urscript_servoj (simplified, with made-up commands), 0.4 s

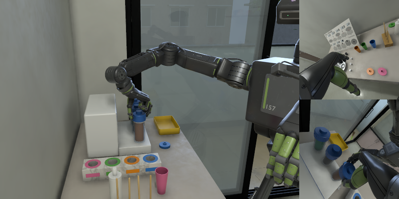R joints 119 60 -131 76 116 -115 -166, 380 -468 164, -1 0 -100, -100 5 1, 54, tips 14 13 124, 25 81 125, 6 82 126, -10 43 55, -22 42 50. L joints 98 47 -71 121 72 -97 69, 450 157 277, 0 0 -100, -100 0 0, 96, tips 15 12 123, 21 -106 124, 4 -106 125, -13 -107 122, -28 -104 102. Torso joints 399. Base. Camera 925 315 553, -58 -75 -32, -79 61 0
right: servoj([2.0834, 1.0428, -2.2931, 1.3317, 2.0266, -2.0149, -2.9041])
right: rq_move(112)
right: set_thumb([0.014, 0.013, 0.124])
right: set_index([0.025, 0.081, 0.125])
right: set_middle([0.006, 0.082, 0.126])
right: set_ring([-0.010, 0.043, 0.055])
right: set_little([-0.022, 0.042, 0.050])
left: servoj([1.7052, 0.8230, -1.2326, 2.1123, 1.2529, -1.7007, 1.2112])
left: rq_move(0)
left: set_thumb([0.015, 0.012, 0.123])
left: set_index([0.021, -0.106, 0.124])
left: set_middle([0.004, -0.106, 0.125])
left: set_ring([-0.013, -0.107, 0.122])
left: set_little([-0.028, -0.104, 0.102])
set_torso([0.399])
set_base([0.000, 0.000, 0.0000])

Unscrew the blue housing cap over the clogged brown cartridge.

right: servoj([2.0498, 1.0985, -2.2482, 1.2281, 2.2085, -1.9720, -2.5426])
right: rq_move(73)
right: set_thumb([0.015, 0.005, 0.124])
right: set_index([0.024, 0.089, 0.125])
right: set_middle([0.006, 0.087, 0.125])
right: set_ring([-0.010, 0.042, 0.059])
right: set_little([-0.022, 0.040, 0.053])
left: servoj([1.7058, 0.8227, -1.2323, 2.1139, 1.2534, -1.7019, 1.2128])
set_base([0.000, 0.000, 0.0002])
